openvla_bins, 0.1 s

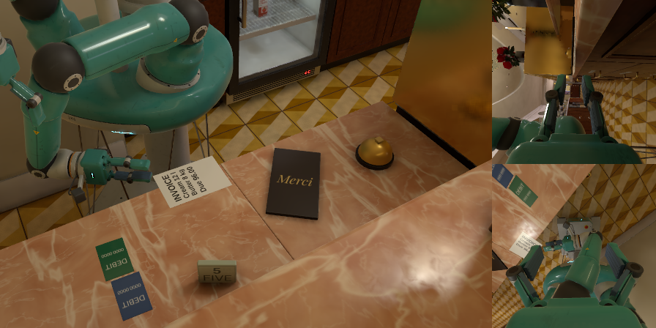R -400 -80 813, -2 71 71, -97 -19 16, 96. L -233 16 1086, 100 8 -4, -3 71 71, 26. Camera 785, 2 -71 -71

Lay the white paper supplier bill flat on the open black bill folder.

128 128 128 128 128 128 255 129 128 128 128 128 128 69
